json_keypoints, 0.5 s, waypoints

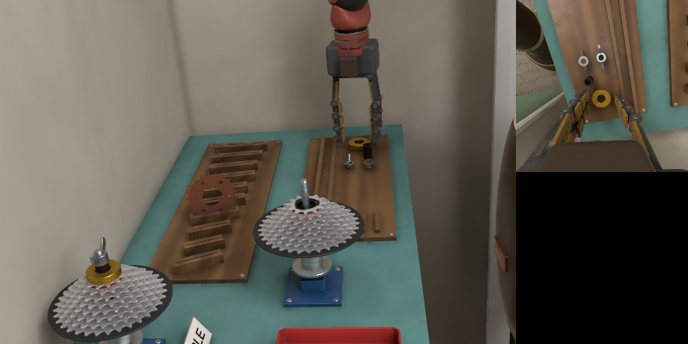R 370 -407 37, 0 1 -100, 97 -26 -1, 54. Base. Camera 446 867 577, 9 -90 -43, -99 -4 -12
{"arm": {"points": [370.1, -407.9, 157.4, 334.0, -397.4, 37.6, 405.1, -416.6, 37.2]}, "base": [0.0, 0.0, 0.000]}

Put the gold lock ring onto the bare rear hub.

{"arm": {"points": [368.5, -407.1, 149.9, 340.7, -399.6, 30.0, 395.3, -414.7, 29.8]}}
